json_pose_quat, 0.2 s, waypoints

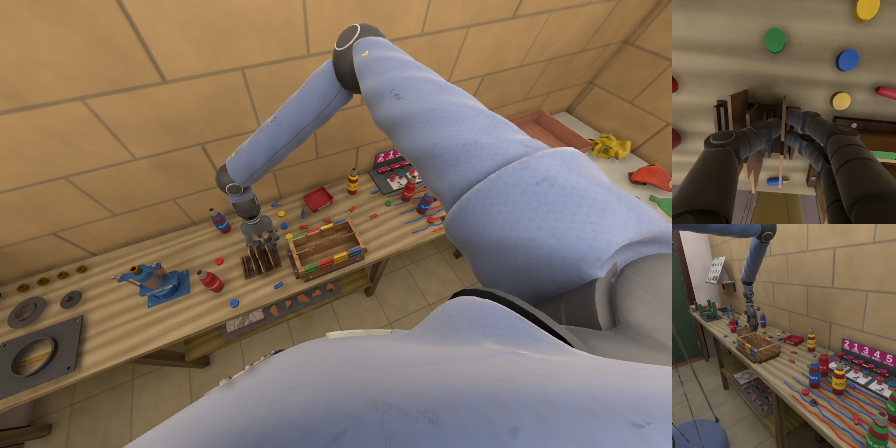R 631 135 891, 0 0 -100, 17 -99 0, 0, tips 0 -12 176, 15 9 178, -15 10 178. Base. Head -15 57. Camera 126 -20 1730, 52 -14 -84, -26 -97 0
{"arm": {"position": [0.631, 0.135, 0.891], "rotation": [0.002, -0.996, -0.084, 0.000], "gripper": 0.000, "thumb": [0.000, -0.012, 0.176], "index": [0.015, 0.009, 0.178], "middle": [-0.015, 0.010, 0.178]}, "base": [0.000, 0.000, 0.000], "head": [-0.260, 0.994]}

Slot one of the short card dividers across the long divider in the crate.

{"arm": {"thumb": [0.000, 0.000, 0.171], "index": [0.015, 0.001, 0.174], "middle": [-0.015, 0.000, 0.174]}}
